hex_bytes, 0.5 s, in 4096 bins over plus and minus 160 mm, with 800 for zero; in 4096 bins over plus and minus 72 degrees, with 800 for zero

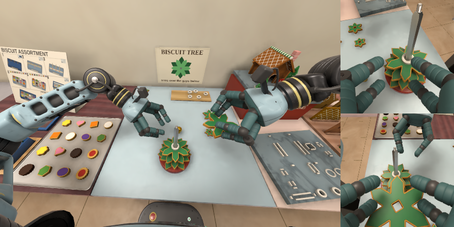R 116 228 184, -79 61 4, 5 0 100, 34, tips 19 -27 116, 19 23 115, -19 34 118, -19 -34 118. L -31 310 227, 75 61 -27, -34 0 -94, 35, tips 19 25 131, 19 -25 131, -19 -25 131, -19 26 131. Base. Head 3 47. Camera 460, 0 73 68, 100 0 0

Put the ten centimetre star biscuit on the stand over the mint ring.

A767E9B8A80A8017F9B3680080080080080080080080080080080080078927F98998680F6D9AEB800800800800800800800800800800800800800800800800800
